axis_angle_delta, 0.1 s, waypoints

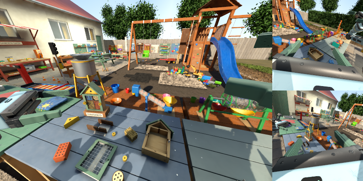R 375 -93 552, 60 80 -7, 74 -52 42, 110. L 367 326 408, 65 -76 -7, -76 -64 -5, 110. Base. Head 17 27. Camera 206 25 573, 85 26 -46, 29 -96 0

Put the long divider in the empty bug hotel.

right position: -0.2 0.1 0.1; rotation: -0.06 -0.94 -0.34 0.1
left position: -0.1 0.1 0.1; rotation: 0.17 -0.61 0.77 0.1
base: 1.1 -1.1 0.4
